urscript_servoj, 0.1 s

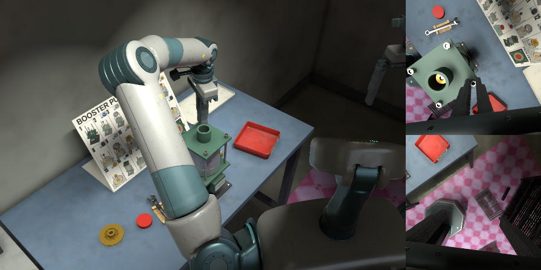R joints 147 55 -114 108 -53 104 -130, 455 -345 419, 1 0 -100, 0 -100 0, 128. L joints 140 21 -144 96 -42 64 146, 605 189 269, 0 0 -100, 96 27 0, 12. Torso joints 618. Base. Camera -313 318 1088, 71 -10 -69, -14 -99 0
servoj([2.5706, 0.9649, -1.9853, 1.8768, -0.9318, 1.8212, -2.2650]) # right
rq_move(0) # right
servoj([2.4504, 0.3715, -2.5140, 1.6834, -0.7292, 1.1214, 2.5527]) # left
rq_move(231) # left
set_torso([0.618])
set_base([0.000, 0.000, 0.0000])

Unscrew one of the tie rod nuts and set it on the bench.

servoj([2.5698, 0.9656, -1.9855, 1.8775, -0.9325, 1.8203, -2.2650]) # right
servoj([2.4479, 0.3705, -2.5143, 1.6847, -0.7301, 1.1181, 2.6319]) # left
rq_move(255) # left
set_base([0.000, 0.000, -0.0001])
